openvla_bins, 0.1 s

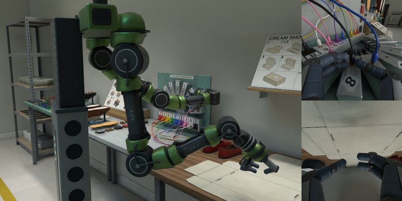R 415 266 1039, 42 73 54, -70 -12 71, 23, tips 0 -20 130, 12 20 130, -12 20 130. L 260 19 1831, -40 44 80, -30 -89 34, 13, tips 0 15 127, 12 -15 131, -12 -15 131. Base. Camera 564, -1 -99 -17

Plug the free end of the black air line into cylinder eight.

128 128 128 128 128 128 46 128 128 128 128 128 128 128 128 128 129 124 120 125 130 128 47 128 128 128 128 128 128 128 128 128 128 128 128
